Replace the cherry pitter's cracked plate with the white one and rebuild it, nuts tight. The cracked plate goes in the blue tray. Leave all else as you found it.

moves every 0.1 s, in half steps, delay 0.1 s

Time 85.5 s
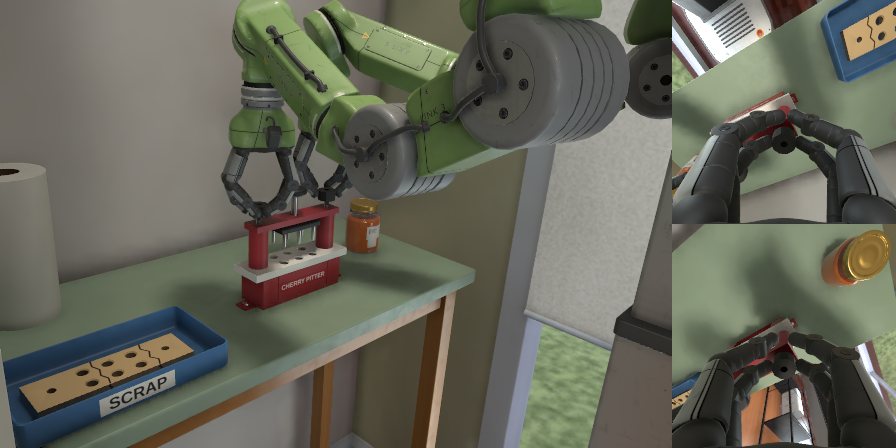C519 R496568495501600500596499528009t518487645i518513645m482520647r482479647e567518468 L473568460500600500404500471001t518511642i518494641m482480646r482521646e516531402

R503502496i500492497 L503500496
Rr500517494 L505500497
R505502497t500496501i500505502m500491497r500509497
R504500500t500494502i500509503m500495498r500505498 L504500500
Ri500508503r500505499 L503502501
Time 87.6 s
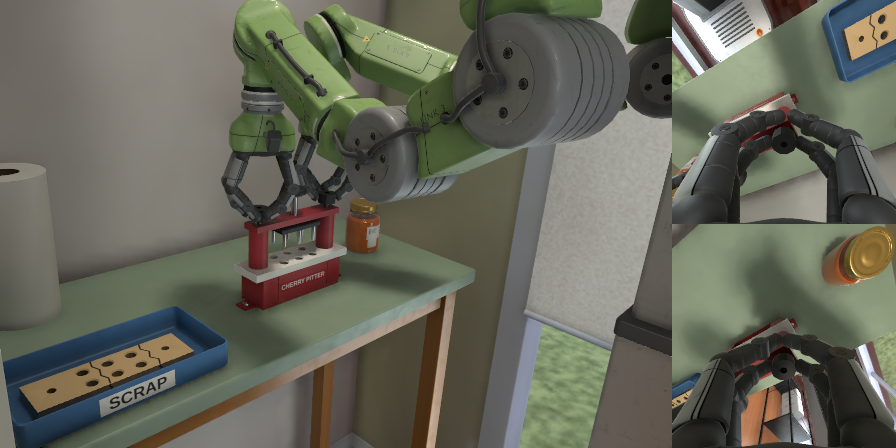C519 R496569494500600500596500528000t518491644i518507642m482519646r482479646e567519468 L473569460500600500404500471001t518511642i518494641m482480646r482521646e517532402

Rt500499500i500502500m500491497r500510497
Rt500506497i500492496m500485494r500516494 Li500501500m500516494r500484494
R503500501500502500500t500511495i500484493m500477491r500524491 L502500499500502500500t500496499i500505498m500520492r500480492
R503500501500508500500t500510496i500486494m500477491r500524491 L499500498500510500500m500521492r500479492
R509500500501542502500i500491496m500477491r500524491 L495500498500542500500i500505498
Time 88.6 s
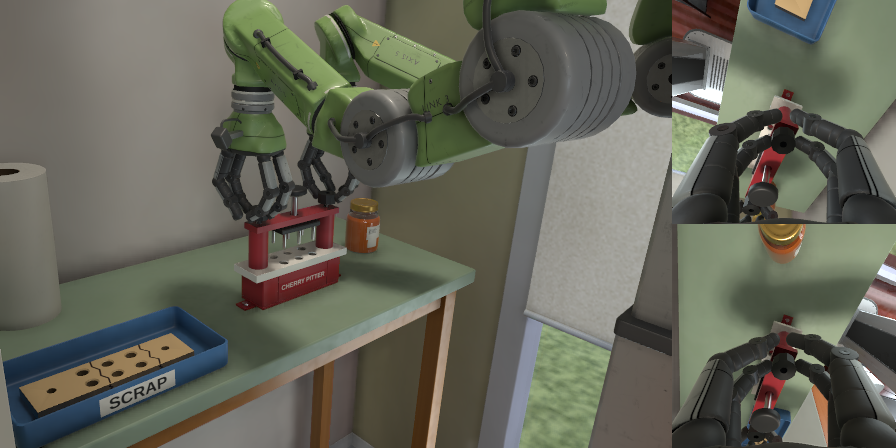C519 R500569494500600500585500448009t518487645i518512645m482520647r482479646e570523467 L469569460500600500415500552012t518516645i518487644m482479646r482521646e516528402

R512500480500624500500t500511495i500484493m500477491r500523491 L489500513500624500500t500489495i500515493m500522491r500479491e492470509
R506500478500624500500t500511496i500484493m500476490r500524491 L491500517500624500500
R502500478500618500500t500507497i500490495e500512496 L495498516501618502500i500509496r500479492e495486507
R498500480498610501500t500503499i500496498m500480493r500519493e498506497 L499498514501610502500t500498499i500503499e494500510
R496500489498572501500t500498500i500501500m500485495r500515495e497500499 L501498511501572502500t500501501i500499501m500517494r500484495e496504509
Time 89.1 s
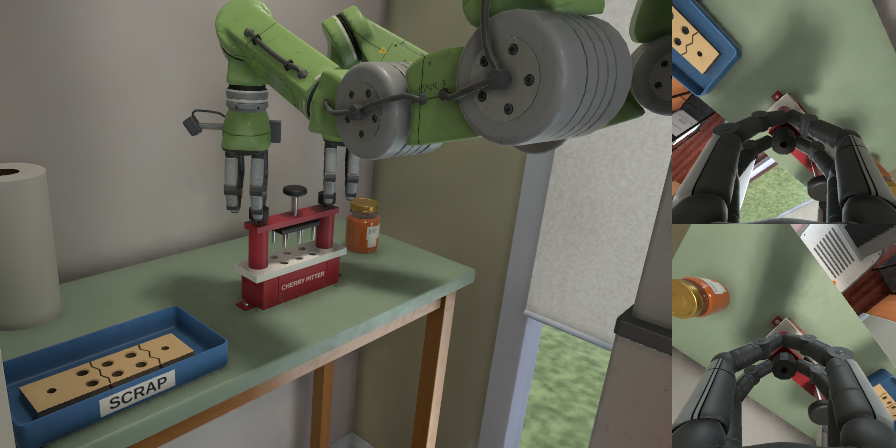C519 R502569489500600501493501400000t518493643i518505642m482519646r482480646e572529465 L467569465500600500507500600000t518509642i518496640m482480646r482520645e514521405

R497498499499522498500t500489502i500511503m500495498r500505498e493498504 L502498503500522500500t500509503i500489504m500506498r500494498
R498498508499464498500t500483503i500519504m500504500r500496500 L500498496502464499500t500515505i500481506m500496501r500504501
R497500515500418500500t500484503i500519504m500505500r500494500 L499500487502418499500t500515504i500481506m500494501r500505501
R497500520501390502500m500505500 L502498483500390500500t500509502i500487503m500494501r500506501
R498500517500380500500i500505501m500504500 L508500482500380500500
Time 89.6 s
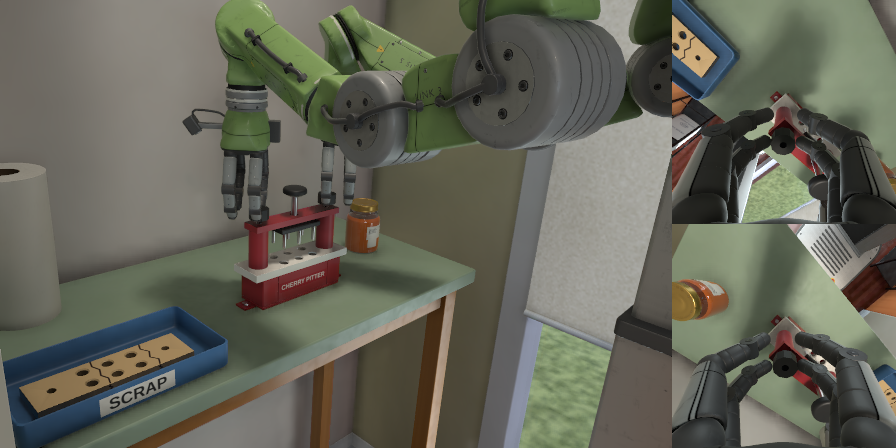C519 R501569490500600500509500400030t518476646i518522646m482524647r482476646e571528465 L467569464500600500490500599029t518524647i518478646m482476647r482523646e513523405

R494498515500376500500m500503500 L513498483500378500500m500499500r500501500
R491496512501376502500m500501500 L516500484500376500500
R487498510501376502500m500499500e497490502 L515500487498376501500e508512493
R486500508500376500500t500501500i500499500r500501500e493500504 L517500490497376499500t500498500i500501500m500502500r500498500e508500493
R484498504500380500500t500507500i500493500m500493500r500507500e489504504 L519498496499382498500t500493500i500507500m500508500r500493500e508496493
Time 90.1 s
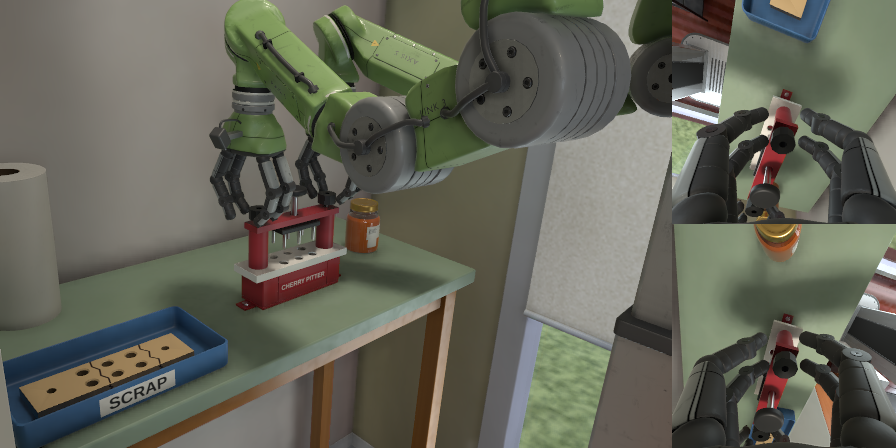C519 R499570494500600500593500464035t518474646i518525646m482527647r482474646e570523467 L470569460499600500407499536034t518525647i518475646m482474647r482526647e516529402

R484498500500390500500t500511500i500490500m500489500r500511500e490504503 L518498499500390500500t500497500i500502500m500503500r500498500e506496494
R490498499500428500500t500503500i500494499m500494499r500506499 L513500499500428500500t500494499i500509498m500509498r500491498e505496497
R499498498500478500500t500507498i500487496m500486496r500513496 L504498500500478500500t500490496i500516494m500517494r500484494
R509500500501536502500t500510495i500482492m500479491r500520491 L496500500500536500500t500485494i500523491m500524490r500477491
R513500499501582502500t500513494i500482492m500477490r500523490 L488498500500582500500i500517493r500478491
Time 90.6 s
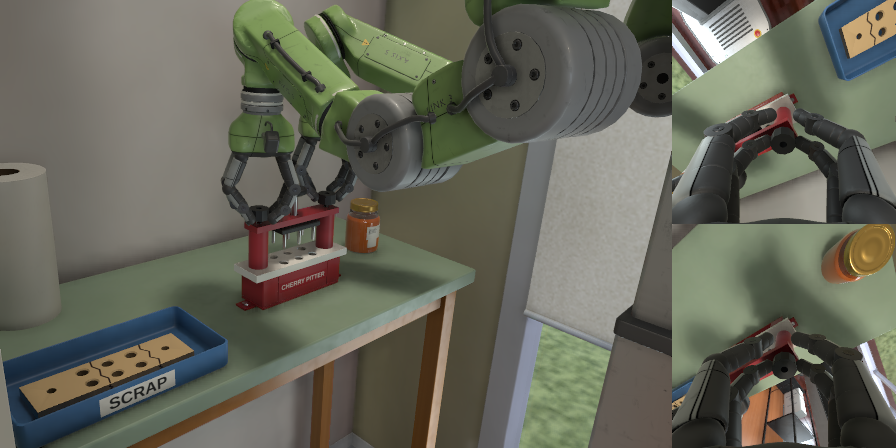C519 R496570494500600500597500523013t518484645i518513644m482521647r482480646e566522468 L473570460500600500403500477011t518514644i518488643m482479646r482520646e517528401

R519498496500610500500t500508496i500489495r500522491 L485498502500610500500i500509497
R519498494500620500500t500502499i500497499m500480492r500519492 L484498504500620500500t500499500i500502500m500520492r500481493
R517498490500624500500t500495502i500507503m500490496r500509497 L486498508502622499500t500505502i500492504m500510497r500491497
R515498487500624500500t500490503i500513505m500497499r500503499 L488498511502624499500t500510503i500486505m500503499r500498499
R512498484500624500500t500493503i500511504m500494498r500504499e502514499 L490498515501624502500t500507503i500489504m500505499r500496499e491492512
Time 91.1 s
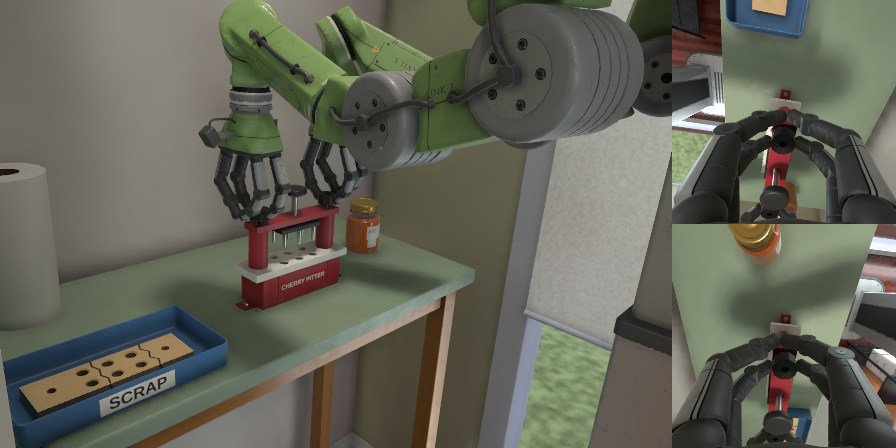C519 R500570493500600500572500430001t518489643i518506641m482521646r482480646e569528467 L468570461501600500428501569002t518511643i518493642m482479646r482519646e516523402

R508498482500624500500t500502499i500498499m500485495r500513495 L493498516501624502500t500498500i500502499m500515495r500487496e492498514
R504498482500620500500t500511496i500485493m500476491r500522491e499510498 L497498515501620502500t500489496i500515493m500524491r500478491e492502514
R499498482500612500500e497500499 L502498515500610500500m500523491e492496511
R499498489500572500500t500503499i500495498m500481493r500516494 L501498511500572500500t500497498i500506497m500518493r500483494
R498498497500522500500t500492503i500510504m500493498r500505499 L501498502502522499500t500508502i500490503m500507497r500494498
